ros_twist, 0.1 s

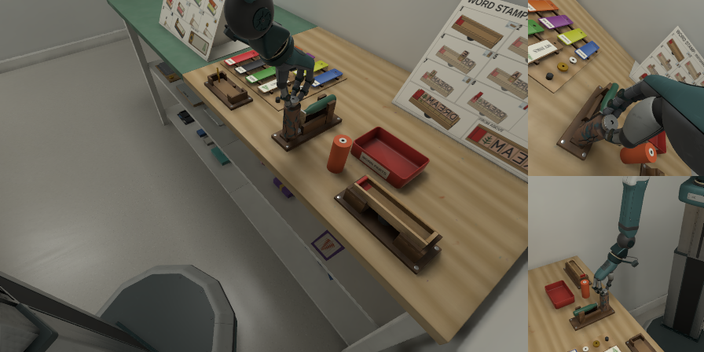R 539 -233 132, 0 0 -100, 89 -46 0, 18, tips 7 30 124, 29 59 126, 12 66 126. Base. Camera 44 -433 502, 55 31 -78, 48 -88 -1

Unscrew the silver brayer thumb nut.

twist: {linear: {x: 0.000, y: 0.000, z: 0.000}, angular: {x: 0.00, y: 0.00, z: 0.00}}
gripper: {position: 0.025}
thumb: {thumb_x: -0.003, thumb_y: -0.019, thumb_z: 0.000}
index: {index_x: 0.016, index_y: 0.013, index_z: -0.004}
middle: {middle_x: 0.000, middle_y: 0.017, middle_z: -0.005}
cmd_vel: {linear: {x: 0.000, y: 0.000}, angular: {z: 0.00}}
